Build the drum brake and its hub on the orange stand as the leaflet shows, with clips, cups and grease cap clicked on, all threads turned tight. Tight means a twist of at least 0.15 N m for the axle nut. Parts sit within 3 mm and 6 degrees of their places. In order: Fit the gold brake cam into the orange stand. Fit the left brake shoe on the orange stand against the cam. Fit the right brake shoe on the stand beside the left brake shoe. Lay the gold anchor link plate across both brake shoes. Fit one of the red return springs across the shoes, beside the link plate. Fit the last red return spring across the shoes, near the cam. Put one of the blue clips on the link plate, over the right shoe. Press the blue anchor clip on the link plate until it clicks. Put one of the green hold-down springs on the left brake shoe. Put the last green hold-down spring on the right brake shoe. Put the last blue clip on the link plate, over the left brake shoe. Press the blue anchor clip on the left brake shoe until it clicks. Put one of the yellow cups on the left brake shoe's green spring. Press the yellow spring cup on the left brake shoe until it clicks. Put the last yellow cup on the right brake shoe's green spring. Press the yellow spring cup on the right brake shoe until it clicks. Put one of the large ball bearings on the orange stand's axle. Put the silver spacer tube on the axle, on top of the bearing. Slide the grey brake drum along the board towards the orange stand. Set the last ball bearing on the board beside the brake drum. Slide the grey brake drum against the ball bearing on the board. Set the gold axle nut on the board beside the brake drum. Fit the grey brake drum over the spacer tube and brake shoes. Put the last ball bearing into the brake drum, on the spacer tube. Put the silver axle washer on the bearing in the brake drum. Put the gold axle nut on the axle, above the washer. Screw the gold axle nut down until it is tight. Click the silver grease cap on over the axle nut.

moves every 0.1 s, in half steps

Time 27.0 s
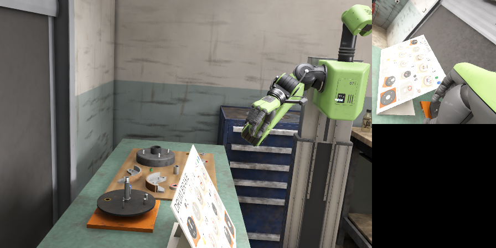C513 R561567531467594488440470426019t515523624i516570625m506543574r490540566e576584602

R500498500
R500490500e499490503
R500478500r500500499e499478503
R500470500e499470503
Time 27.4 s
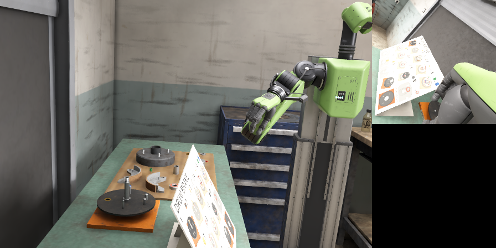C513 R561564531467594488440470426021t515521624i516572625m506543574r490540566e576582602

R500476500e499476503
R500488500
hold
hold
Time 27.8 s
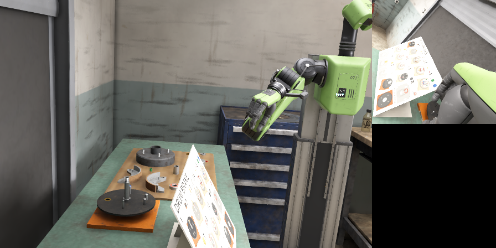C513 R561562531467594488440470426021t515521624i516572625m506543574r490540566e576578602

hold
hold
B502500499
B511500490
B525499474
